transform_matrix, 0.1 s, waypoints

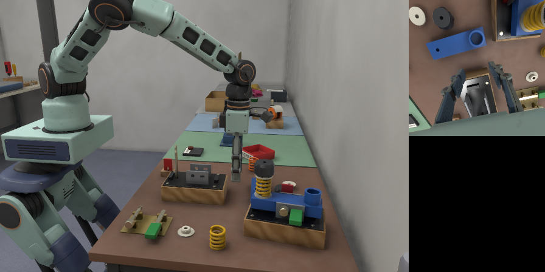R 547 -9 104, 0 0 -100, 1 -100 0, 61. Base. Camera 603 -909 483, -16 94 -29, 99 16 -1
matrix: 1.000 0.006 -0.002 0.547 0.006 -1.000 -0.003 -0.009 -0.002 0.003 -1.000 0.104; gripper: 0.061
base: 0.000 0.000 0.000

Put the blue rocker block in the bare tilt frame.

matrix: 1.000 0.000 0.000 0.606 0.000 -1.000 0.000 -0.024 0.000 0.000 -1.000 0.106
